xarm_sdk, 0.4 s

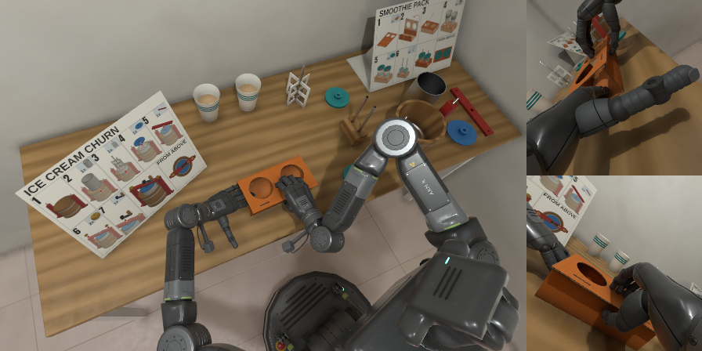R 485 -49 64, 55 -11 -83, 81 -16 56, 39, tips 15 20 124, 21 74 126, 4 74 125, -12 74 122, -27 76 109. L 546 99 -18, -1 -24 -97, 8 97 -24, 96, tips 123 -11 37, 24 -127 113, 4 -136 116, -15 -128 113, -38 -123 85. Base. Camera 286 268 949, 29 -31 -90, -62 -78 8
right.set_servo_cartesian([484.5, -49.2, 64.4, 145.8, 0.3, 78.7])
right.set_gripper_position(347)
right.move_thumb(15.1, 19.9, 124.1)
right.move_index(21.2, 74.0, 125.5)
right.move_middle(4.2, 74.2, 125.2)
right.move_ring(-12.5, 74.1, 121.7)
right.move_little(-27.2, 76.2, 109.1)
left.set_servo_cartesian([546.5, 99.4, -17.9, -166.0, 0.7, 175.4])
left.set_gripper_position(850)
left.move_thumb(123.3, -11.4, 37.4)
left.move_index(23.7, -127.2, 112.8)
left.move_middle(3.9, -136.4, 116.1)
left.move_ring(-15.0, -127.7, 112.9)
left.move_little(-38.0, -123.2, 84.9)
base.move(0.0, 0.0, 0.0)

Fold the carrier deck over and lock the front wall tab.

right.set_servo_cartesian([484.5, -48.6, 65.4, 149.1, 0.1, 78.7])
right.set_gripper_position(338)
right.move_thumb(15.2, 19.6, 124.9)
right.move_index(21.3, 73.0, 125.5)
right.move_middle(4.1, 73.9, 125.3)
right.move_ring(-12.4, 74.2, 121.7)
right.move_little(-27.2, 76.4, 109.1)
left.set_servo_cartesian([546.0, 101.9, -26.6, -168.2, 0.1, 175.3])
left.set_gripper_position(817)
left.move_thumb(123.8, -11.5, 36.6)
left.move_index(25.1, -133.3, 107.8)
left.move_middle(5.4, -125.3, 122.1)
left.move_ring(-13.8, -127.6, 111.5)
left.move_little(-38.1, -123.2, 84.9)
base.move(0.1, -0.1, 0.0)
